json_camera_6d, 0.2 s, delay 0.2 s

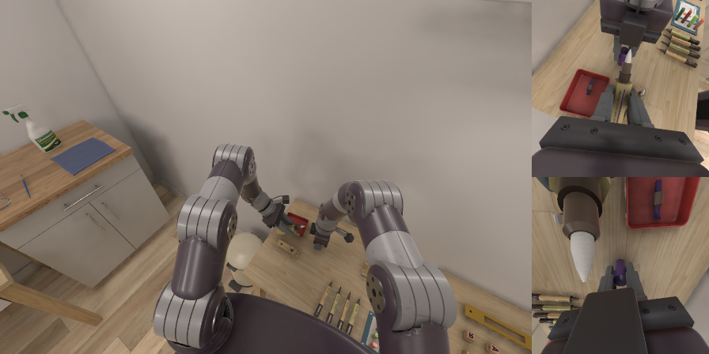R 211 268 860, 0 69 73, 34 -68 65, 22. L 95 205 851, 66 66 35, -33 68 -65, 27. Base. Camera 845, 0 -69 -73
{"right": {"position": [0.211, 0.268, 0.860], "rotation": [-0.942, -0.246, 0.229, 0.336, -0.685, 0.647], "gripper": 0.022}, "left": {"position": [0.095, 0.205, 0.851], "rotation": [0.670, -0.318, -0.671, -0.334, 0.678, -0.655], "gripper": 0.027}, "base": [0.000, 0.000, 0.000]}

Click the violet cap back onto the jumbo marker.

{"right": {"position": [0.210, 0.261, 0.853], "rotation": [-0.939, -0.264, 0.221, 0.344, -0.683, 0.645], "gripper": 0.000}, "left": {"position": [0.095, 0.205, 0.851], "rotation": [0.670, -0.318, -0.671, -0.334, 0.678, -0.655], "gripper": 0.000}, "base": [0.000, 0.000, 0.000]}
